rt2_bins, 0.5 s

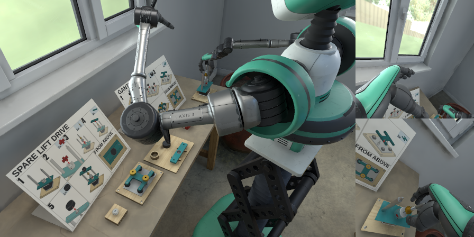R 584 -304 169, 7 -6 -100, 99 10 6, 37, tips 15 19 125, 24 71 126, 6 71 126, -10 40 61, -21 39 55. L 546 65 549, 13 -83 -54, -99 -6 -15, 96, tips 15 12 123, 21 -106 124, 4 -106 125, -13 -107 122, -28 -104 102. Base. Camera -156 672 844, 54 -54 -65, -71 -71 0

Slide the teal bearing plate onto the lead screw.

0 111 161 178 126 106 132 120 128 128 128 128 131 128 128 131 128 128 128 130 128 128 131 128 128 128 128 128 128 0 128 128 128 128 128 128 128 128 128 128 128 128 128 128 128 128 128 128
